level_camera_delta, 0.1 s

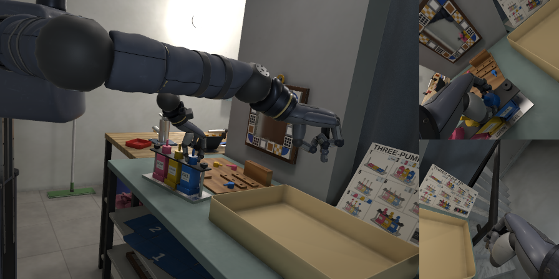R 254 159 665, 43 90 6, 90 -43 10, 0, tips 21 44 80, 18 47 124, 6 44 75, -10 40 66, -22 39 60. L -18 324 1112, 1 100 0, -82 1 -57, 24, tips 15 -26 124, 24 -65 125, 5 -65 123, -9 -40 58, -21 -40 53. Base. Camera 456, 3 22 97, 99 -12 0

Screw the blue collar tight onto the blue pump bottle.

R502501501500500500500t500500500i500501501m500500500r500500500l500499500 L499509501500538501485t503475492i498513497m500510496r500499498l500500499 B500500500
